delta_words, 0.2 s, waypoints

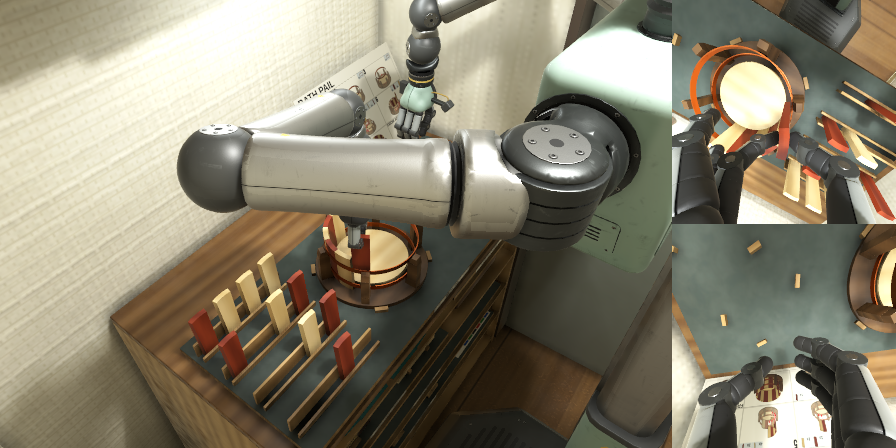R 167 752 1119, 0 100 0, -69 0 -72, 24, tips 0 -22 145, 23 20 146, 0 20 146, -23 20 146. L 9 739 745, 4 99 14, -24 14 -96, 5, tips 0 13 144, 23 -77 145, 0 -10 146, -23 -78 145. Base. Camera 951, -4 68 73, 100 5 0

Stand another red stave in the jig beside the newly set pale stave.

R right 0 open 1t500500500i500500500m500500500r500500500 L down 31 away 2 tipnear 1 cw 2 tipleft 1 close 5t500489495i500500500m500518491r500500500 B500500500
